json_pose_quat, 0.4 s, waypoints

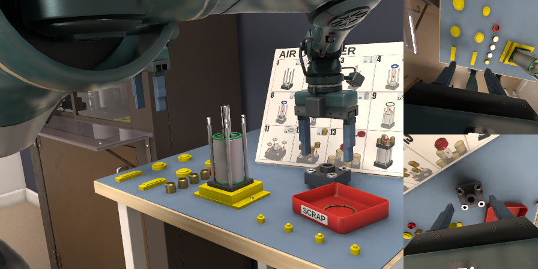R 598 -93 71, 0 -1 -100, 0 -100 1, 82. L 418 230 177, 1 1 -100, 0 -100 -1, 66. Base. Camera -113 -530 310, 65 73 -22, 73 -68 -8
{"right": {"position": [0.598, -0.093, 0.071], "rotation": [0.004, 1.000, 0.001, 0.002], "gripper": 0.082}, "left": {"position": [0.418, 0.230, 0.177], "rotation": [0.003, -1.000, -0.002, -0.003], "gripper": 0.066}, "base": [0.000, 0.000, 0.000]}

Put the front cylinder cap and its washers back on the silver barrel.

{"right": {"position": [0.598, -0.093, 0.072]}, "left": {"position": [0.418, 0.235, 0.162], "rotation": [0.005, -1.000, -0.002, -0.002]}}
